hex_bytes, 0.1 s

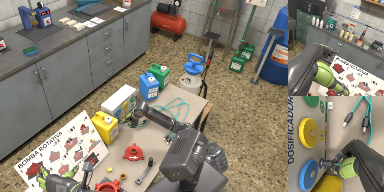R -85 1123 1009, -82 58 -2, 50 72 48, 0, tips 13 38 124, 16 56 126, 7 43 69, -9 40 62, -21 39 56. L -269 774 463, -25 52 82, 97 18 19, 96, tips 15 12 123, 21 -106 124, 4 -106 125, -13 -107 122, -28 -104 102. Base. Camera 1180, 3 66 75, 100 -4 0

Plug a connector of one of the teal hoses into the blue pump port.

81B7F6817800800800FE98008008007FF7ED8028008017E97F48007EB8008008008018077F98008008000008008008008008008008008008008008008008008008007FC7FF7FD
